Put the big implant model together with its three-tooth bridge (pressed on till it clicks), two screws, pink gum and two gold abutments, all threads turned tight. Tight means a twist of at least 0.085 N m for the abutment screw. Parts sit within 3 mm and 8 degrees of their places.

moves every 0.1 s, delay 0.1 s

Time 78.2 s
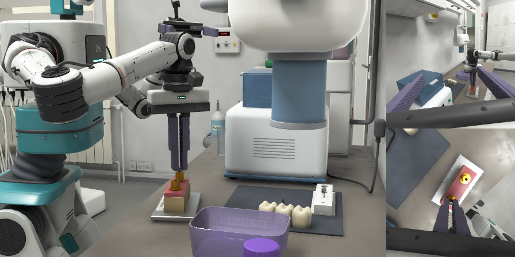C510 R491572524500600500402500478009e442524471 L500495632528507404404493472128e451558707

R500500500500546500500
R500500500500537500500
R500500500500521500500
hold
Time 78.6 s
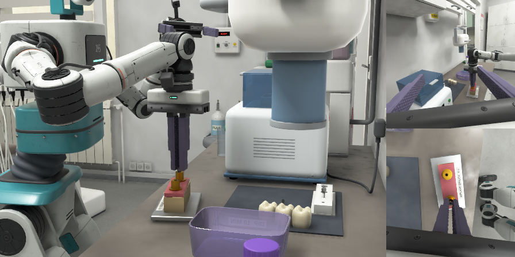C510 R491572524500600500408500540009e442525471 L500495632528507404404493472128e451558707

R500500500500501500500
hold
hold
R500500500500500500510
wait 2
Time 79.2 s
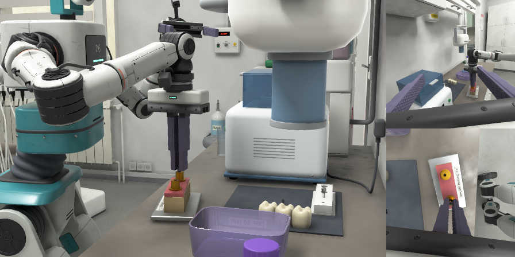C510 R491572524500600500409500542009e442525471 L500495632528507404404493472128e451558707

hold
R500500500500497500500
R500500500500485500500
R500500500500471500500
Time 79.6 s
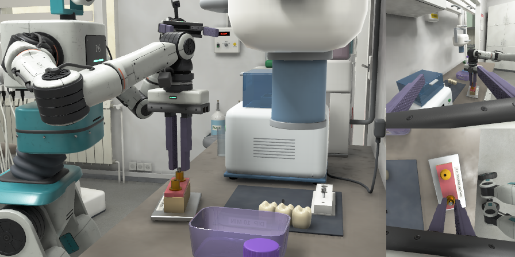C510 R491572524500600500409500541019e442525471 L500495632528507404404493472128e451558707

R500500500500459500500
R500500500500451500500e500495499
R500500500500448500500
R500500500500448500500
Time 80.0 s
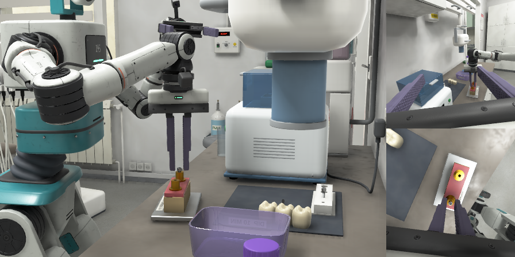C510 R491572524500600500401500483019e442524471 L500495632528507404404493472128e452558707

R500500500500448500500
R500500500500447500500
R500500500500447500500
R500500500500448500500
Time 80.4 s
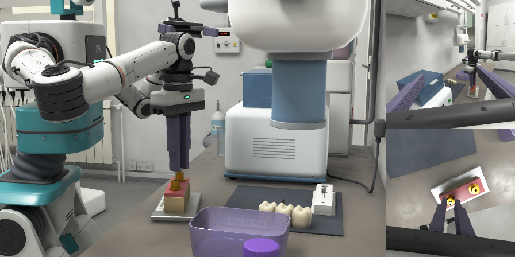C510 R491572524500600500444500417019e442524471 L500495632528507404404493472128e452558707

R500500500500448500500
R500500500500447500500
R500500500500447500500
R500500500500448500500
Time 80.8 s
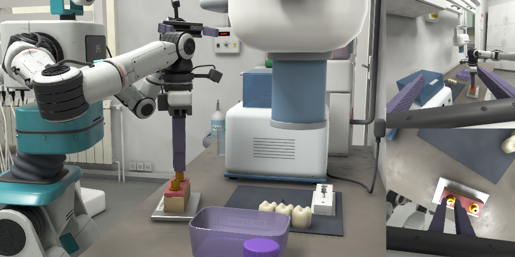C510 R491572524500600500521500402019e442523471 L500495632528507404404493472128e452558707

R500500500500448500500
R500500500500448500500
R500500500500448500500e499497499
R500500500500447500500
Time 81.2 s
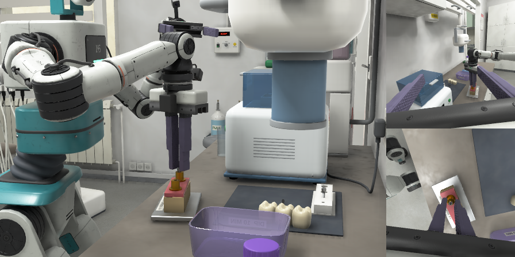C510 R491572524500600500585500447019e442523470 L500495632528507404404493472128e452558707

R500500500500447500500
R500500500500448500500
R500500500500448500500
R500500500500448500500
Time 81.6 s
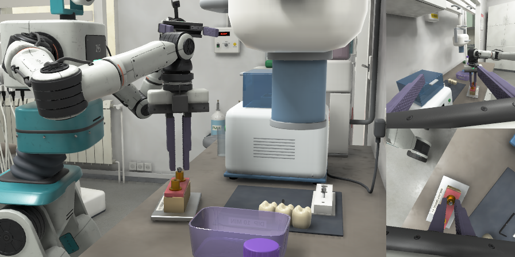C510 R491572524501600500597499525019e442523470 L500495632528507404404493472128e451558707

R500500500499448500500
R500500500499449500500
R500500500500455501500
R500500500500464501500
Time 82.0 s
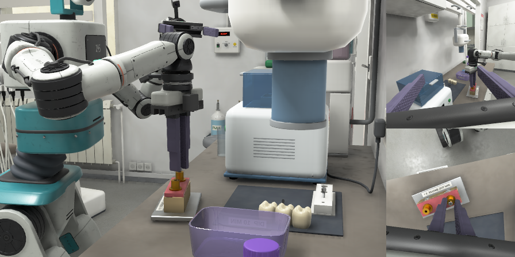C510 R491572524501600500550500587019e442522470 L500495632528507404404493472128e451558707

R500500500500479500500
hold
hold
R500500500500500500481
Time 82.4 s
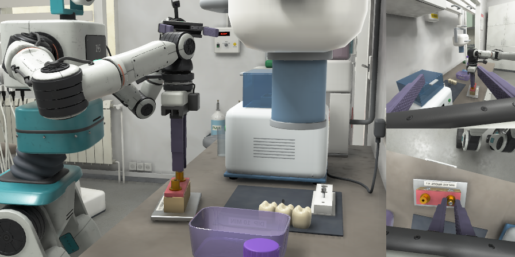C510 R491572524500600500517500598019e442522470 L500495632528507404404493472128e451558707

hold
hold
hold
R500500500500503500500
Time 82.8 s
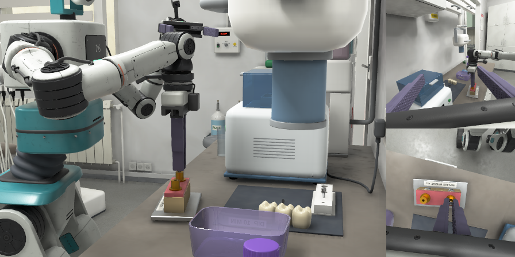C510 R491572524500600500517500599009e442522470 L500495632528507404404493472128e451558707

R500500500500515500500e500496499
R500500500500529500500
R500500500500541500500
R500500500500549500500
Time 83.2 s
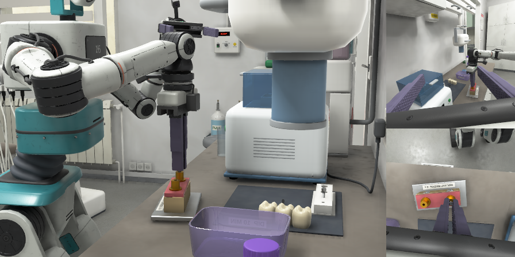C510 R491572524500600500540500592009e442521470 L500495632528507404404493472128e452558707

R500500500500552500500
R500500500500552500500
R500500500500552500500
R500500500500553500500
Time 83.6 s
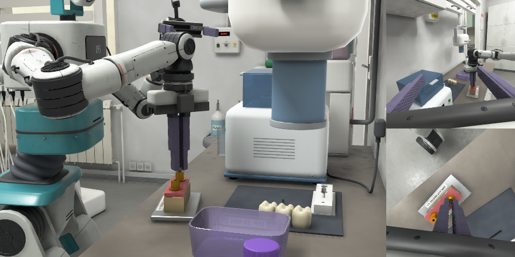C510 R491572524500600500592500538009e442522470 L500495632528507404404493472128e452558707

R500500500500553500500
R500500500500552500500
R500500500500552500500
R500500500500553500500
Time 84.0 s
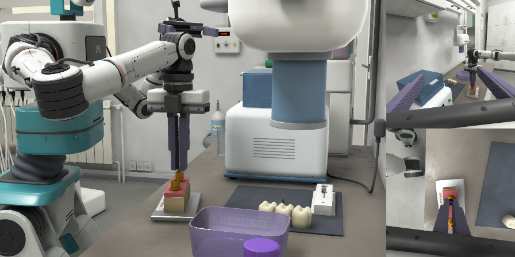C510 R491572524500600500591500460009e442523470 L500495632528507404404493472128e452558707

R500500500500553500500
R500500500500552500500
R500500500500552500500e500497500
R500500500500552500500
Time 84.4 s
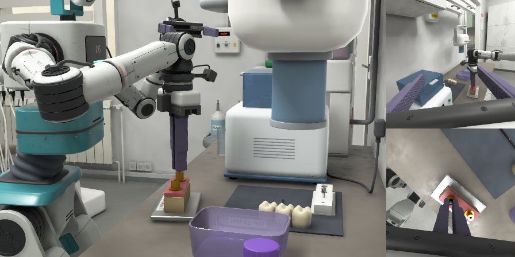C510 R491572524500600500534500406009e442524471 L500495632528507404404493472128e452558707

R500500500500553500500
R500500500500553500500
R500500500500552500500
R500500500500552500500
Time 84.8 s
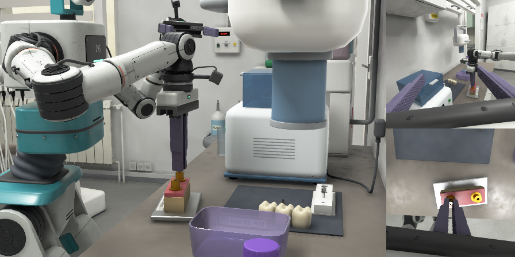C510 R491572524500600500455500411009e442523471 L500495632528507404404493472128e452558707

R500500500500552500500
R500500500500552500500
R500500500500553500500
R500500500500552500500
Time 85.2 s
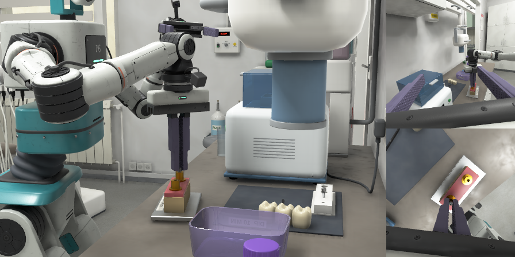C510 R491572524500600500405500470009e442524471 L500495632528507404404493472128e452558707

R500500500500545500500
R500500500500535500500
R500500500500520500500
R500500500500507500500
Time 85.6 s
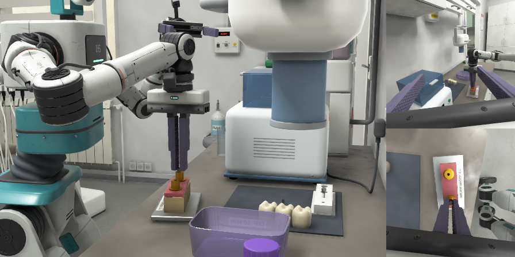C510 R491572524500600500407500537009e442525471 L500495632528507404404493472128e452558707

hold
hold
R500500500500500500511
hold
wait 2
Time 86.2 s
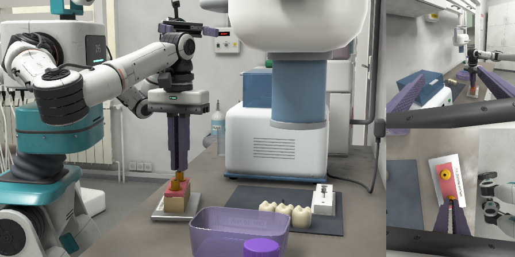C510 R491572524500600500409500542009e442525471 L500495632528507404404493472128e452558707

hold
hold
R500500500500492500500
R500500500500477500500
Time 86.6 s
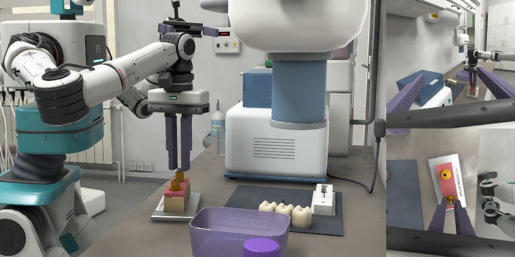C510 R491572524500600500409500541020e442525471 L500495632528507404404493472128e452558707

R500500500500464500500
R500500500500455500500e500496499
R500500500500449500500
R500500500500448500500
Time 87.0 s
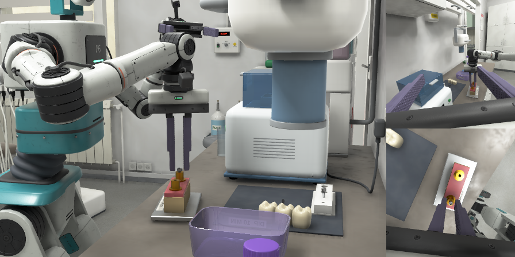C510 R491572524500600500401500483020e442524471 L500495632528507404404493472128e452558707

R500500500500448500500
R500500500500447500500
R500500500500447500500
R500500500500448500500
